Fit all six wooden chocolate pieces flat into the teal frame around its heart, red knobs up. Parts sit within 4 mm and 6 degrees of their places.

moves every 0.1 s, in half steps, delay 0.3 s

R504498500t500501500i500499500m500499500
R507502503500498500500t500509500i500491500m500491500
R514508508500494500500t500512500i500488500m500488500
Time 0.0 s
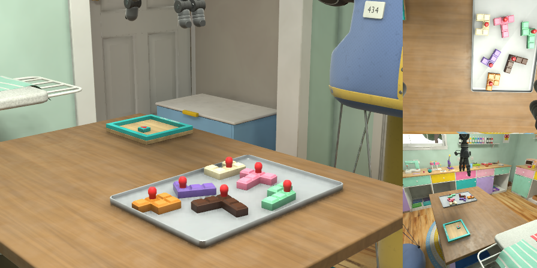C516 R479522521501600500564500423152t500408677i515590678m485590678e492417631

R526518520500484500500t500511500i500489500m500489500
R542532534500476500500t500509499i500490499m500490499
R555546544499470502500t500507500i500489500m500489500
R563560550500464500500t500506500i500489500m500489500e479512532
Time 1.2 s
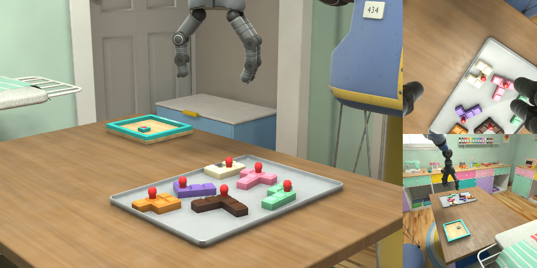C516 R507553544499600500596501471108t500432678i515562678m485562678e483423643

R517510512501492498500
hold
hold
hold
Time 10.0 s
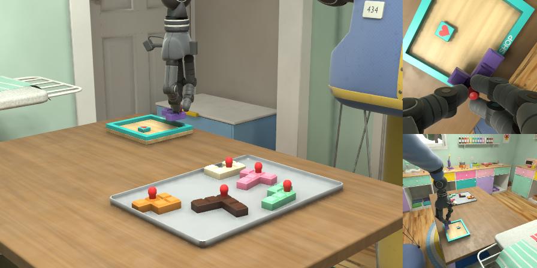C516 R484583611501600500534499594000t500487676i515510678m485510678e472442704

R500506496e487528509
R503506499e487532509
R502506501e488532512
R503506499e489532510
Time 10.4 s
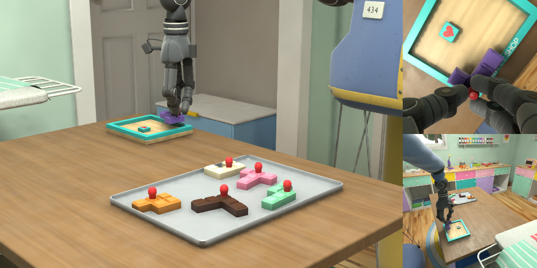C516 R483585610500600501531499595000t500487676i515510678m485510678e470445703

R503506499e489530510
R504506500e487532509
R504508500e487532509
R504508500e490532508
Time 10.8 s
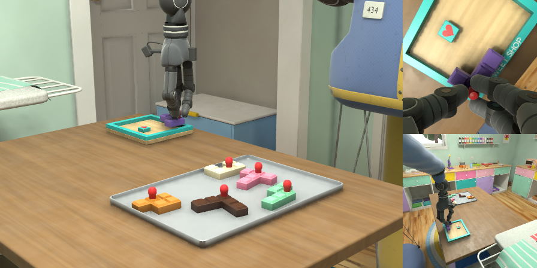C516 R483587609500600500531500595000t500487676i515510678m485510678e468451705

R504508500e490532508
R504504500e491530509
R504502500e492528507
hold
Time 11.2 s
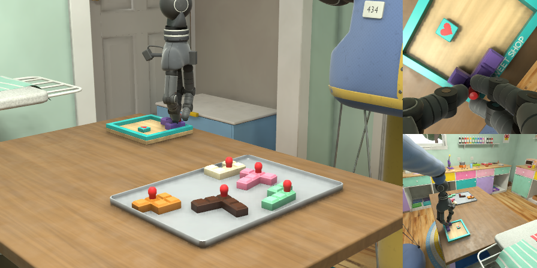C516 R484589610500600500531499595000t500487676i515510678m485510678e465457706

hold
hold
Rt500502499i500499499m500498499
Rt500499499i500503499m500502499
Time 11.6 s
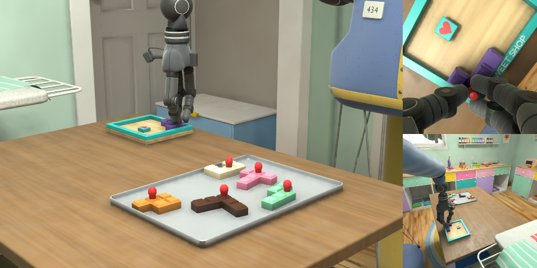C516 R484590610500600500531500595000t500487676i515510678m485510678e464461706

Rt500495500i500507500m500507500
Rt500493500i500508500m500508500
Ri500508501m500508501
hold
Ri500502500m500502500
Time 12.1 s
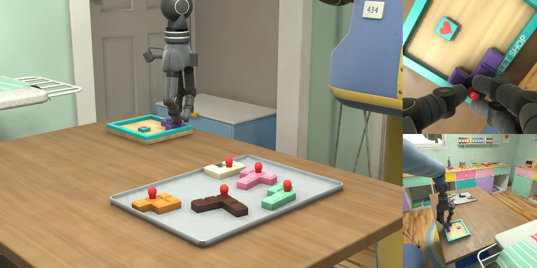C516 R484590610500600500531500595007t500484676i515513678m485513678e464461706

hold
R503494499
R503486499
R503470497
R504452491
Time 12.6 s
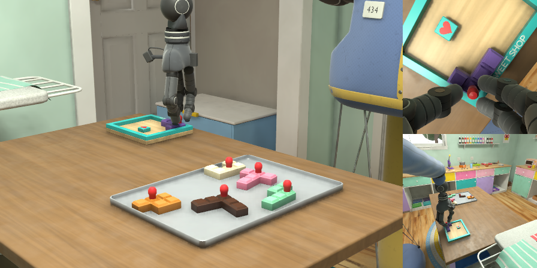C516 R484590610500600500531500595017t500480676i515519678m485519678e464461706

R508444473500504500500
R513446447500508500500e505462456
R521460420500512500500e499460419
R525474395500514500500e496470388
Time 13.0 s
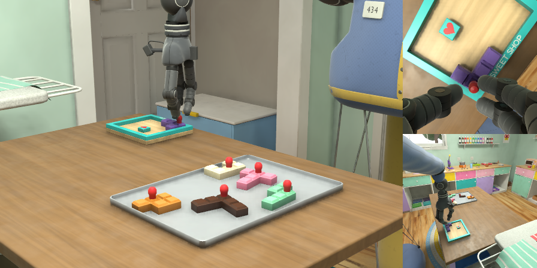C516 R484584609500600500531500595017t500480676i515519678m485519678e465459707

R528488381500516500500e494480377
R529494377500518500500e499484372
R529496377498518499500e501492376
R531498378497518501500e504500379
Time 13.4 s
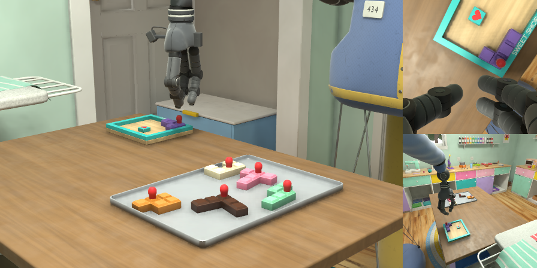C516 R487576593500600500539500592017t500480676i515519678m485519678e465450690

R532498376497518501500e510504381
R530500375497518501500e515506384
R528502374497518501500e517512385
R528506374497518501500e520518386
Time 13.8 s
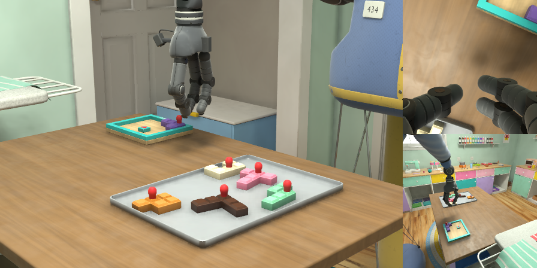C516 R493576566500600501551499586017t500480676i515519678m485519678e465447662

R529512377498518499500e525524386
R529516377497518501500e529528388
R529516377497518501500e532532389
R529518377497518501500e539534390
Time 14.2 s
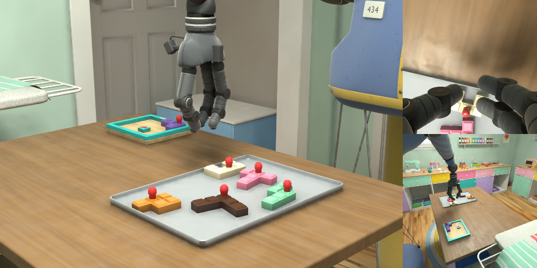C516 R498577539500600501562499578017t500480676i515519678m485519678e470448635

R527516383497518501500e542534398
R523514396497516503500e540532411
R519508419497512503500
R513504447497506501500
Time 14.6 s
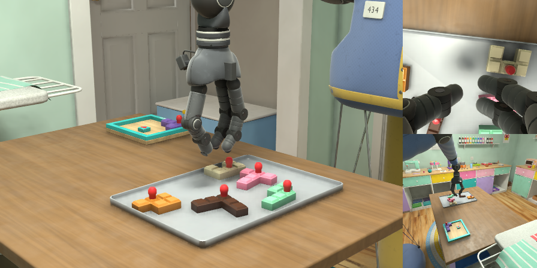C516 R504581512501600501572499569017t500480676i515519678m485519678e477453610

R506500472497504501500
R502498490
hold
hold
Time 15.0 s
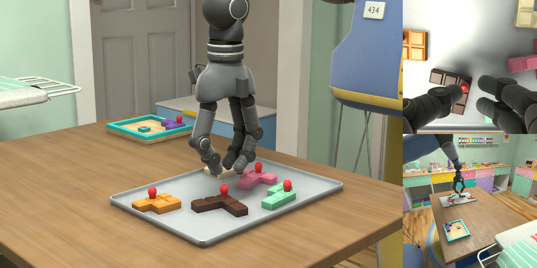C516 R508583494501600501578499563017t500480676i515519678m485519678e485458594

R499506497
R495516496
R495526496
R497530497
